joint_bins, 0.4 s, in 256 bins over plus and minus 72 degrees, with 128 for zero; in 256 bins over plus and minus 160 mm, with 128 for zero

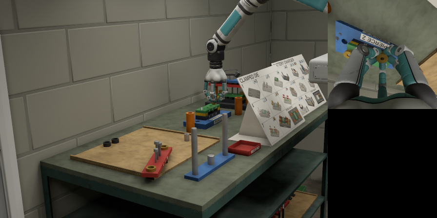R joints 9 57 79 0 45 -72, 684 -99 120, 0 0 -100, 46 89 0, 21, tips 0 -18 146, 17 -5 146, 11 15 146, -11 16 145, -18 -6 145. Torso joints 863. Base. Camera -247 1588 544, 58 -78 -23, -81 -58 -4

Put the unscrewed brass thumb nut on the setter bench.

132 125 138 128 120 203 9 128 128 128 129 127 128 127 128 128 128 128 128 128 129 127 128 128 128 128
